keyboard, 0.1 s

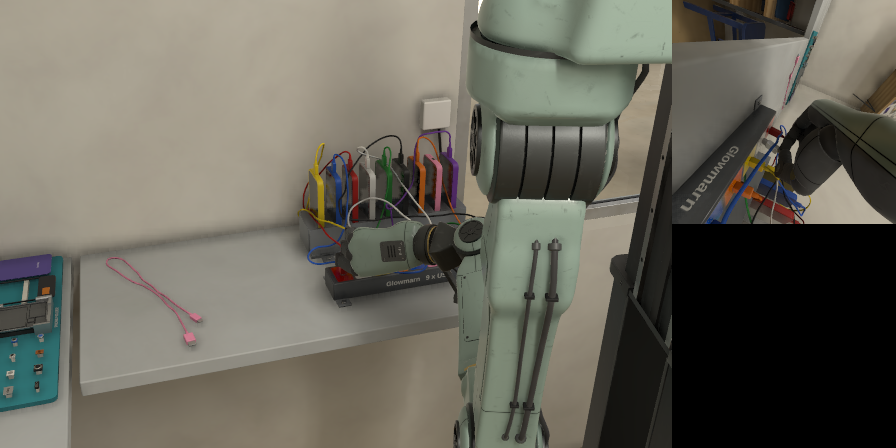R 31 684 1191, -31 32 90, -94 3 -33, 0, tips 22 48 128, 25 61 131, 8 54 75, -14 52 67. Camera 1612, 0 47 88, 100 1 0

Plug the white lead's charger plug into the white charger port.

> d1 r3 w1
